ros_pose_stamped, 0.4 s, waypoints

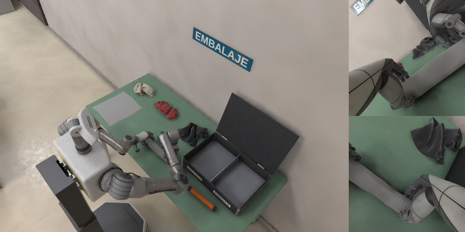R 556 -46 36, -61 -1 -79, 79 1 -61, 33, tips 14 24 135, 24 74 136, 7 74 136, -12 65 132. L 546 146 30, 37 1 -93, -93 -1 -37, 45, tips 14 -20 134, 25 -81 136, 6 -81 135, -11 -80 132. Base. Camera -128 -791 1603, 47 47 -75, 73 -69 2
right_pose: {position: {x: 0.5561, y: -0.0459, z: 0.0358}, orientation: {x: -0.664, y: -0.674, z: 0.232, w: 0.226}}
right_gripper: {position: 0.0335}
right_thumb: {thumb_x: 0.0142, thumb_y: 0.0242, thumb_z: 0.1345}
right_index: {index_x: 0.0244, index_y: 0.0736, index_z: 0.1358}
right_middle: {middle_x: 0.0070, middle_y: 0.0743, middle_z: 0.1358}
right_ring: {ring_x: -0.0117, ring_y: 0.0651, ring_z: 0.1317}
left_pose: {position: {x: 0.5461, y: 0.1456, z: 0.0299}, orientation: {x: -0.700, y: 0.689, z: -0.131, w: 0.136}}
left_gripper: {position: 0.0446}
left_thumb: {thumb_x: 0.0136, thumb_y: -0.0200, thumb_z: 0.1339}
left_index: {index_x: 0.0250, index_y: -0.0811, index_z: 0.1358}
left_middle: {middle_x: 0.0063, middle_y: -0.0806, middle_z: 0.1353}
left_ring: {ring_x: -0.0113, ring_y: -0.0798, ring_z: 0.1316}
base: {forward: 0.0000, left: 0.0000, turn_left: 0.000}

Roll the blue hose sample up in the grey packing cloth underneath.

right_pose: {position: {x: 0.5559, y: -0.0462, z: 0.0350}, orientation: {x: -0.664, y: -0.676, z: 0.228, w: 0.223}}
right_gripper: {position: 0.0193}
right_thumb: {thumb_x: 0.0173, thumb_y: 0.0506, thumb_z: 0.1276}
right_index: {index_x: 0.0231, index_y: 0.0581, index_z: 0.1313}
right_middle: {middle_x: 0.0066, middle_y: 0.0649, middle_z: 0.1328}
right_ring: {ring_x: -0.0117, ring_y: 0.0650, ring_z: 0.1317}
left_pose: {position: {x: 0.5464, y: 0.1451, z: 0.0300}, orientation: {x: -0.696, y: 0.685, z: -0.149, w: 0.154}}
left_gripper: {position: 0.0194}
left_thumb: {thumb_x: 0.0161, thumb_y: -0.0342, thumb_z: 0.1340}
left_index: {index_x: 0.0250, index_y: -0.0706, index_z: 0.1354}
left_middle: {middle_x: 0.0062, middle_y: -0.0698, middle_z: 0.1354}
left_ring: {ring_x: -0.0113, ring_y: -0.0690, ring_z: 0.1317}
base: {forward: 0.0005, left: 0.0000, turn_left: 0.000}
